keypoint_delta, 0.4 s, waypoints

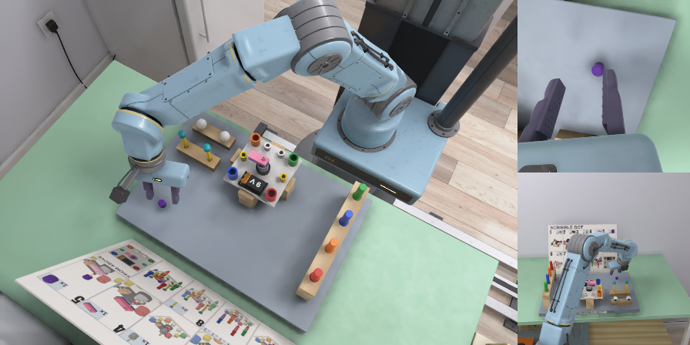R -219 773 296, -8 92 -37, -98 -1 18, 44. Camera 852, 1 91 41, 100 -1 0

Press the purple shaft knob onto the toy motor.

R501519499480500503517500496
